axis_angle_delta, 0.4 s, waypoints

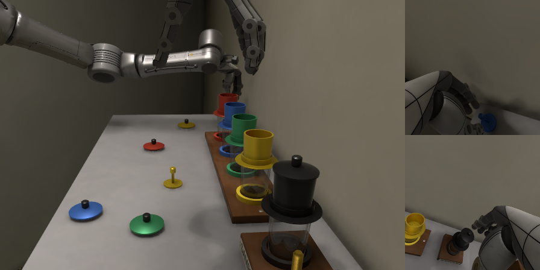R 685 -120 296, 0 0 -100, 98 -17 0, 104, tips 9 -10 133, 25 112 135, 7 113 135, -11 113 131. L 754 627 84, 6 10 -99, -51 -85 -11, 25, tips 15 -30 134, 26 -71 135, 6 -71 135, -11 -43 71. Camera 704 -569 344, -4 95 -32, 100 5 2

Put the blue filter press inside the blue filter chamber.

right position: 0.0 0.0 0.0; rotation: 0.95 0.29 0.07 0.1
left position: 1.1 1.9 -2.4; rotation: 0.02 0.00 1.00 10.5; gripper: 2.5; thumb: 0.0 0.0 0.0; index: 0.0 0.0 0.0; middle: 0.1 0.1 0.0; ring: 0.0 0.0 0.0
